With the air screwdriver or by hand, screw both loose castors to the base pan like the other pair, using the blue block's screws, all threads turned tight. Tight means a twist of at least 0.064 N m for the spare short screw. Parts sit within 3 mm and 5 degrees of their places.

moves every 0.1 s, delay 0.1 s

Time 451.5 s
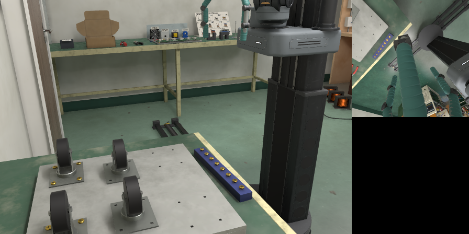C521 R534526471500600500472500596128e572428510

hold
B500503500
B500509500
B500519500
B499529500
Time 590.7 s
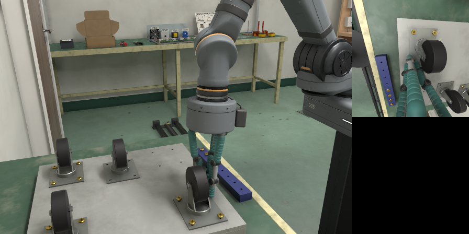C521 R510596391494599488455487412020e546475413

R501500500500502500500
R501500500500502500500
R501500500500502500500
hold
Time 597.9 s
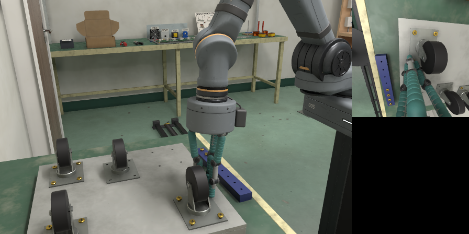C521 R510596391494599489455487411019e546475413

R501500500500502500500
R501500500500502500500
hold
R501500500500504500500
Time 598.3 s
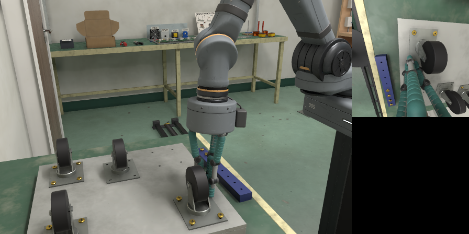C521 R510596391494599489454487412015e546475413

R502500499500521500500
R503500498500538500500
R503500498500546499500
R503500497500547499500
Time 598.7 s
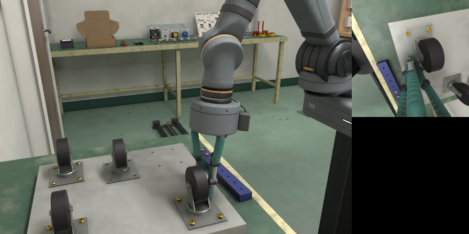C521 R510596391490599491430487430014e548475411

R502500496499547499500
R502500496499544500500e511505484
R501500497499528500500e508504490
R501500499499511500510
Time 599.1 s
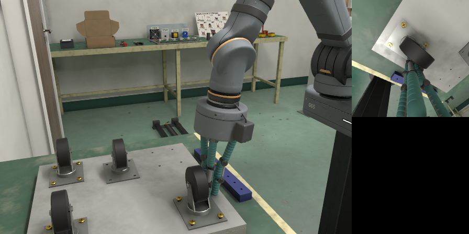C521 R511596389487599500401487490014e554476403

R501500499499502499505
hold
hold
hold
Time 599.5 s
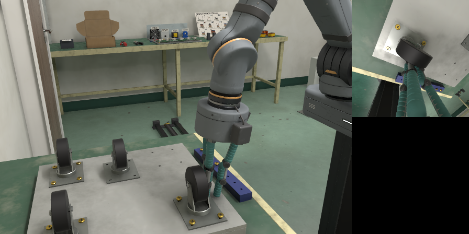C521 R512596389488599500401488499019e554476403

hold
R500500502500480500500
R500500504500459500500
R498500504499452500500
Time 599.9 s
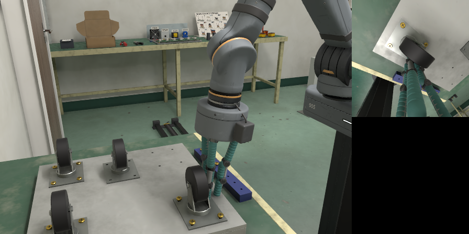C521 R512596389488599498403488479020e553476404

R497500504499451499500
R497500503500451499500
R497500502500455500500
R498500501499472500500
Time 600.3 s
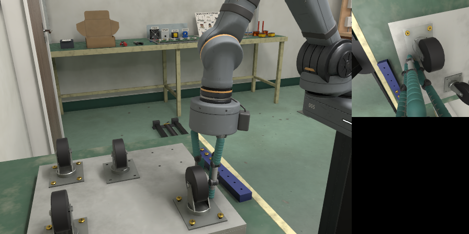C521 R510596391493599491442488420019e548475411

R499500500499491500481
R500500500500500500500
hold
R500500500500502500500
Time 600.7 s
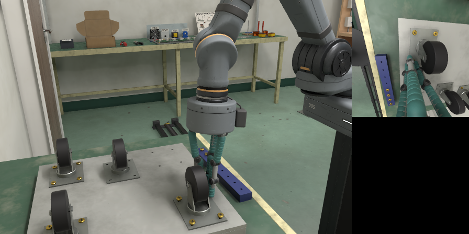C521 R510596391494599489455488412015e546475413

hold
R501500500500502500500
R501500500500505500500
R502500499500520500500
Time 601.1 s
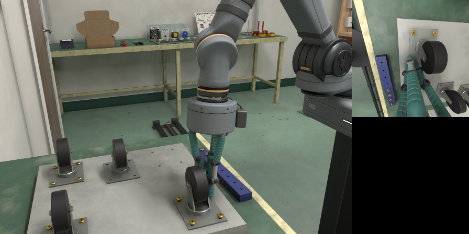C521 R510596391494599489453488413014e546475413

R503500498500537499500
R503500497500546499500
R503500497500547500500
R502500496499546500500
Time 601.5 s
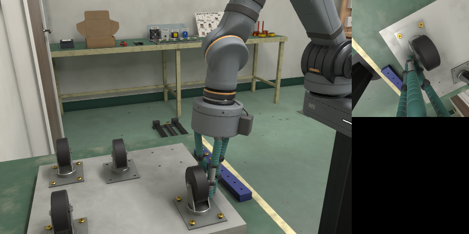C521 R511596390489599495414488451014e550475409

R502500496499543499500
R501500497499528499500
R501500499499507500510
R501500501499484500505e500499504
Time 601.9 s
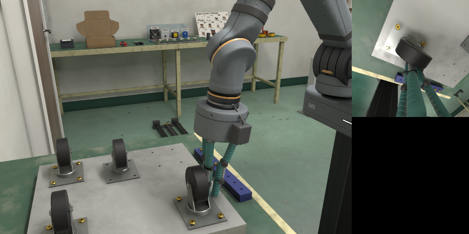C521 R511596389488599501401488498014e553476403

R501500502499467499500
R499500504499456499500
R497500504499450500500
R496500503500448500500
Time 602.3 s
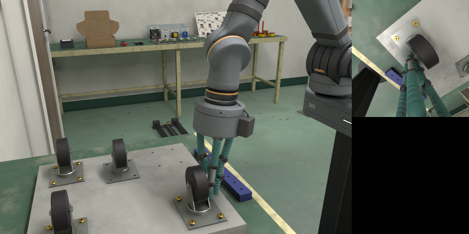C521 R511596390490599494415488449019e551475407

R497500502500452500500
R498500501500470500500
R499500501500490500481
hold
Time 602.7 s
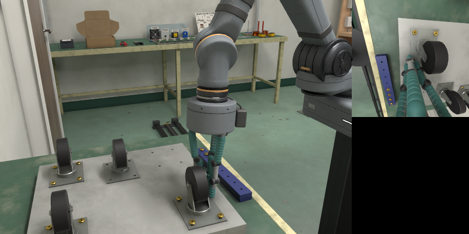C521 R510596391495599490455488411019e546475413

R500500499500502500500
hold
R500500500499502500500
hold
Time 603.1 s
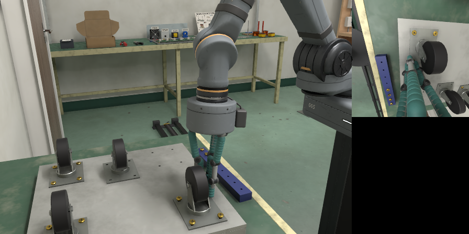C521 R510596391494599490454488412015e546475413

R501500500500504500500
R502500499501521500500
R503500498500538500500
R503500497500545500500
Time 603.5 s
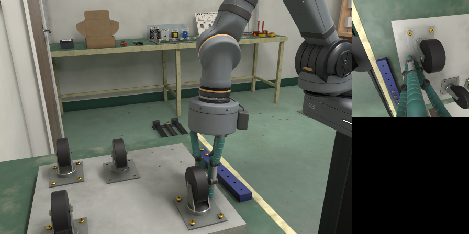C521 R510596391492599491436488424014e547475412

R503500497500546499500
R502500496499547499500
R502500496499544500500
R501500497499527500500
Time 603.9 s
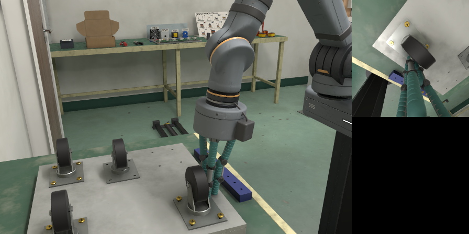C521 R511596390488599499402488483014e552476405

R501500499499510499510
R501500499499502499505
R501500499499500500500
hold
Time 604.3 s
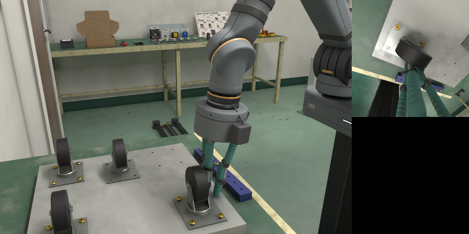C521 R511596389488599500401488499019e553476403

hold
hold
R500500502500480500500
R500500504500460499500
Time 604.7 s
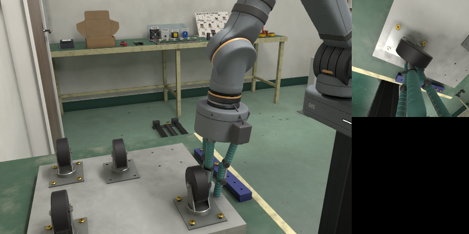C521 R512596389488599499401488495020e553476403

R498500504500453499500e491498513
R497500503500452499500
R497500502500452500500
R496500503500455500500
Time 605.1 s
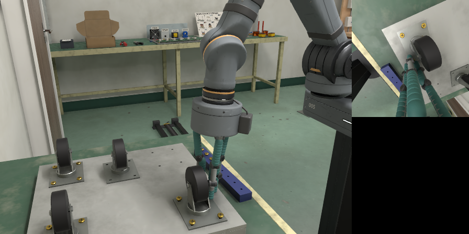C521 R511596391492599493428489432020e549475409

R498501502499472500500
R500501500499491500480
hold
R500500499500502500500
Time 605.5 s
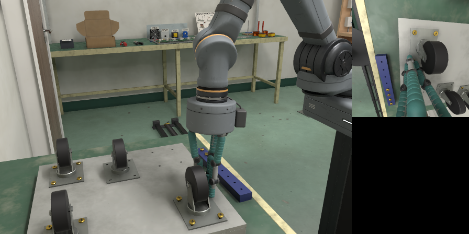C521 R510596391495599490454488412018e546475413

hold
hold
R500500500500502500500
R501500500500505500500
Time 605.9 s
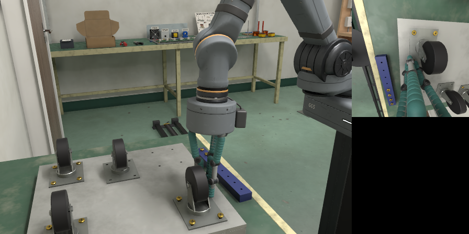C521 R510596391495599490453489413014e546475412

R502500499500520500500
R503500498500537500500
R503500497500545499500
R503500497500546499500
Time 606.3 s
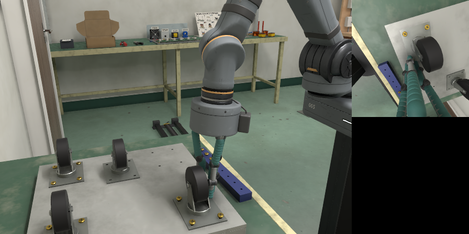C521 R511596391491599493424488437014e549475410

R502500496499546500500
R502500496499543500500
R502500498499526499500
R503500499499507499510
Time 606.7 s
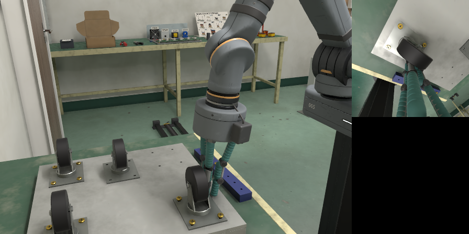C521 R511596389488599500401488495014e553476404

R503500501499485499505
R503499502500467499500
R500500504500456500500
R497500504500451500500
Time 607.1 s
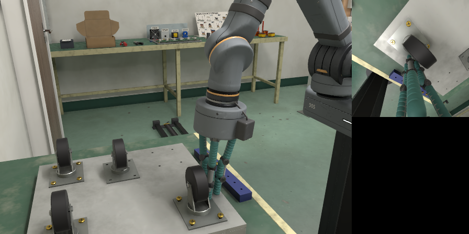C521 R512596390489599496407489465019e552475406

R496500503500449499500e488501513
R496500502499452499500
R498500501499471500500
R500501501500490500481
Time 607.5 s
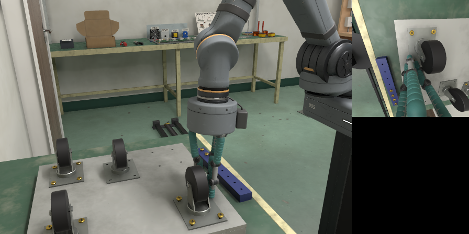C521 R510596391494599491447489416019e547475412

R501501500500499500500
R500500499500502500500
hold
R500500500500502500500
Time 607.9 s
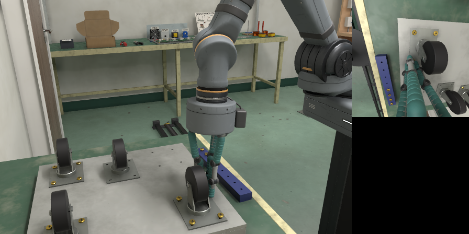C521 R510596391495599490453489412015e546476412

hold
R501500500500504500500
R502500499500520500500
R503500498500537500500
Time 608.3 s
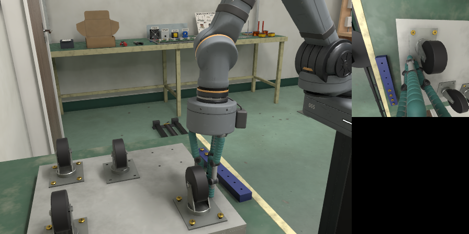C521 R510597391494599490447489416014e546475412

R503500497500544500500
R502500496500546499500
R502500496499546499500
R501500496499543500500
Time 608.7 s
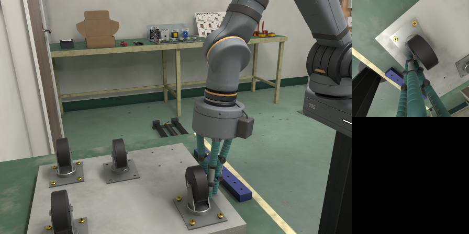C521 R511596390490599497406489467014e551476407

R501500497499527500500
R500500498499509500510
R500500499500502500505
R500500499500500500500
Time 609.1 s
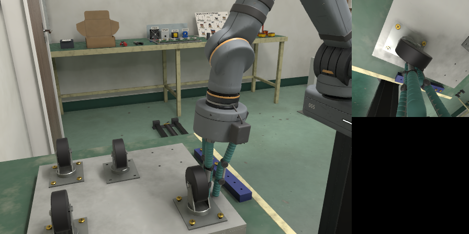C521 R511596389489599500401489498018e553476403

hold
hold
hold
R500500502500480500500
R500500504500460500500
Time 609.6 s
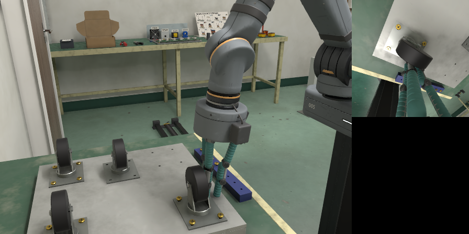C521 R511596389489599500401489498019e553476403

R498500504499453500500
R497500503499453500500
R497500503500452500500
R497500503500456500500
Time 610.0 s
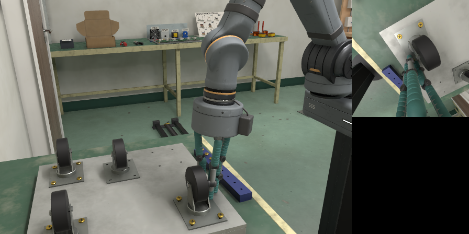C521 R511596390491599493422488438019e549475409

R498500501500473499500
R499500500500491499481
hold
R501501500499502500500
